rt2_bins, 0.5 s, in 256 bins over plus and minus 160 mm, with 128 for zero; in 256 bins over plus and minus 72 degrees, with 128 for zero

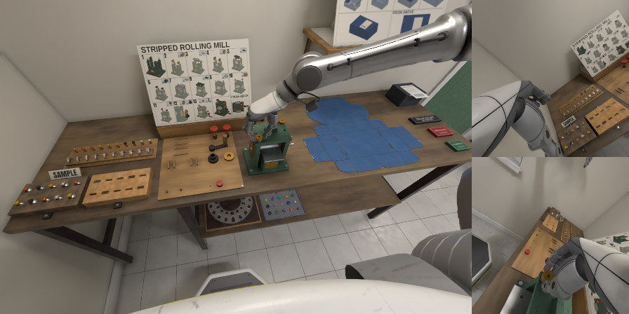R 537 -154 177, 0 -2 -100, 11 99 -2, 16, tips 16 35 134, 26 68 135, 7 67 134, -11 46 60. L 434 517 445, 0 0 -100, -100 0 0, 104, tips 9 10 133, 25 -112 135, 6 -113 135, -11 -113 131. Base. Head -9 51. Camera 128 -10 602, 61 -10 -78, -16 -99 0

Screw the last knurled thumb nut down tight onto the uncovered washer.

0 126 128 128 128 129 67 251 128 128 128 128 128 128 128 128 128 128 128 128 129 128 128 128 128 128 0 128 128 128 128 128 128 128 128 128 128 128 128 128 128 128 128 128
